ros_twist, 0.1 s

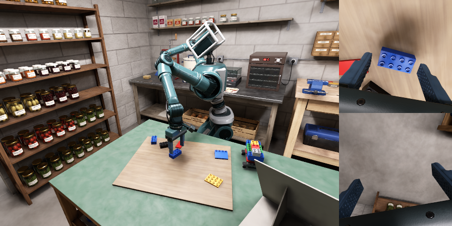R 396 -308 219, 0 0 -100, 0 100 0, 110. L 219 558 61, 1 -1 -100, 59 81 -1, 73. Base. Camera 136 1304 597, 13 -90 -41, -99 -13 -5

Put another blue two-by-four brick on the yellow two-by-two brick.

right_twist: {linear: {x: 0.000, y: 0.000, z: 0.000}, angular: {x: 0.00, y: 0.00, z: 0.00}}
right_gripper: {position: 0.110}
left_twist: {linear: {x: 0.016, y: -0.002, z: -0.004}, angular: {x: 0.03, y: 0.07, z: -0.05}}
left_gripper: {position: 0.073}
cmd_vel: {linear: {x: 0.000, y: 0.000}, angular: {z: 0.00}}
